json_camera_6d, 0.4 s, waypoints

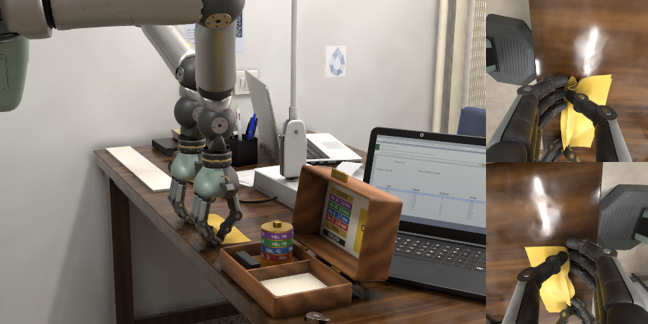R -53 148 1511, 0 97 24, -92 9 -38, 0, tips 0 -8 143, 23 8 145, 0 11 146, -23 7 145. L -111 119 1643, -1 97 24, 92 -8 37, 0, tips 0 7 142, 23 -8 145, 0 -10 146, -23 -6 145. Base. Camera 529, 0 -97 -24
{"right": {"position": [-0.053, 0.148, 1.511], "rotation": [0.386, 0.224, -0.895, -0.923, 0.088, -0.375], "gripper": 0.000, "thumb": [0.000, -0.008, 0.143], "index": [0.023, 0.008, 0.145], "middle": [0.000, 0.011, 0.146], "ring": [-0.023, 0.007, 0.145]}, "left": {"position": [-0.111, 0.119, 1.643], "rotation": [-0.384, -0.220, 0.897, 0.923, -0.084, 0.375], "gripper": 0.000, "thumb": [0.000, 0.007, 0.142], "index": [0.023, -0.008, 0.145], "middle": [0.000, -0.010, 0.146], "ring": [-0.023, -0.006, 0.145]}, "base": [0.000, 0.000, 0.000]}

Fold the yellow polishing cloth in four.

{"right": {"position": [-0.053, 0.143, 1.510], "rotation": [0.386, 0.224, -0.895, -0.923, 0.089, -0.375], "gripper": 0.000, "thumb": [0.000, -0.006, 0.143], "index": [0.023, 0.009, 0.145], "middle": [0.000, 0.008, 0.146], "ring": [-0.023, 0.008, 0.146]}, "left": {"position": [-0.111, 0.113, 1.642], "rotation": [-0.384, -0.220, 0.897, 0.923, -0.083, 0.375], "gripper": 0.000, "thumb": [0.000, 0.007, 0.143], "index": [0.023, -0.007, 0.145], "middle": [0.000, -0.008, 0.145], "ring": [-0.023, -0.005, 0.146]}, "base": [0.000, 0.000, 0.000]}
